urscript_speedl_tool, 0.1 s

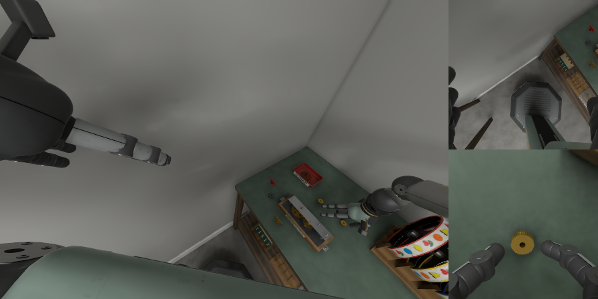R 548 720 212, 0 100 0, -87 0 49, 36, tips 0 -28 145, 23 100 132, 0 26 146, -23 98 133. L -163 158 140, 6 91 42, 99 0 -15, 126, tips 0 76 145, 23 -74 147, 0 -74 147, -23 -74 147. Base. Camera 752, 0 74 67, 100 0 0

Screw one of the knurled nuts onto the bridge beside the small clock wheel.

speedl(in_tool([0.001, 0.001, 0.039, 0.00, 0.00, 0.00]), a=5) # right
rq_move(203) # right
set_thumb([0.000, 0.036, 0.000]) # right
set_index([0.000, 0.000, 0.000]) # right
set_middle([0.000, -0.035, 0.000]) # right
set_ring([0.000, 0.000, 0.000]) # right
speedl(in_tool([0.000, 0.000, 0.000, 0.00, 0.00, 0.00]), a=5) # left
rq_move(0) # left
set_thumb([0.000, 0.000, 0.000]) # left
set_index([0.000, 0.000, 0.000]) # left
set_middle([0.000, 0.000, 0.000]) # left
set_ring([0.000, 0.000, 0.000]) # left
set_base([0.000, 0.000, 0.00])
